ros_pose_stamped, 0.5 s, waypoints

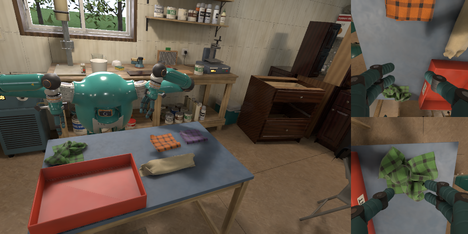R 392 -249 149, 3 0 -100, -100 -2 -3, 49, tips 0 -34 145, 12 32 147, -12 33 146. L 443 160 218, 5 -29 -96, 100 6 4, 49, tips 0 34 146, 12 -33 147, -12 -32 147. Base. Camera 1330 -113 689, -79 40 -46, 40 91 11
right_pose: {position: {x: 0.3919, y: -0.2485, z: 0.1490}, orientation: {x: -0.714, y: 0.700, z: -0.012, w: 0.012}}
right_gripper: {position: 0.0490}
right_thumb: {thumb_x: 0.0000, thumb_y: -0.0336, thumb_z: 0.1455}
right_index: {index_x: 0.0115, index_y: 0.0325, index_z: 0.1466}
right_middle: {middle_x: -0.0115, middle_y: 0.0326, middle_z: 0.1465}
left_pose: {position: {x: 0.4428, y: 0.1596, z: 0.2180}, orientation: {x: 0.681, y: 0.717, z: -0.086, w: 0.120}}
left_gripper: {position: 0.0492}
left_thumb: {thumb_x: 0.0000, thumb_y: 0.0338, thumb_z: 0.1456}
left_index: {index_x: 0.0115, index_y: -0.0327, index_z: 0.1470}
left_middle: {middle_x: -0.0115, middle_y: -0.0322, middle_z: 0.1473}
base: {forward: 0.0000, left: 0.0000, turn_left: 0.000}

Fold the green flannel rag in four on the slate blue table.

right_pose: {position: {x: 0.3919, y: -0.2481, z: 0.1495}, orientation: {x: -0.714, y: 0.700, z: -0.012, w: 0.012}}
right_gripper: {position: 0.0492}
right_thumb: {thumb_x: 0.0000, thumb_y: -0.0335, thumb_z: 0.1455}
right_index: {index_x: 0.0115, index_y: 0.0321, index_z: 0.1467}
right_middle: {middle_x: -0.0115, middle_y: 0.0324, middle_z: 0.1465}
left_pose: {position: {x: 0.4403, y: 0.1519, z: 0.2201}, orientation: {x: 0.694, y: 0.708, z: -0.075, w: 0.110}}
left_gripper: {position: 0.0496}
left_thumb: {thumb_x: 0.0000, thumb_y: 0.0333, thumb_z: 0.1457}
left_index: {index_x: 0.0115, index_y: -0.0331, index_z: 0.1470}
left_middle: {middle_x: -0.0115, middle_y: -0.0325, middle_z: 0.1473}
base: {forward: 0.0000, left: 0.0002, turn_left: 0.000}
